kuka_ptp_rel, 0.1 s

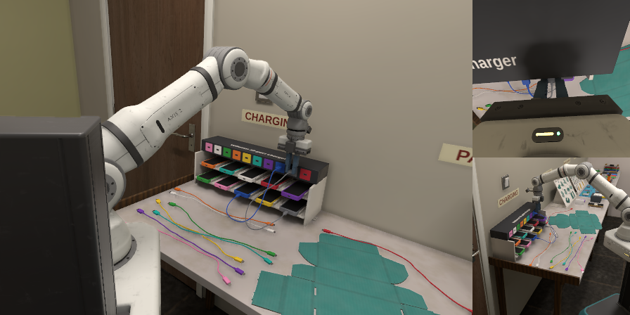R joints 61 52 63 0 66 -10, 395 -598 187, -1 1 -100, -77 -64 0, 14. Torso joints 594. Base. Camera -480 -135 537, 91 -26 -31, -25 -97 7

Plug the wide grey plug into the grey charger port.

PTP_REL {A1 0.07, A2 -0.97, A3 1.63, A4 -0.04, A5 -0.75, A6 0.00}
GRIP(0.0)
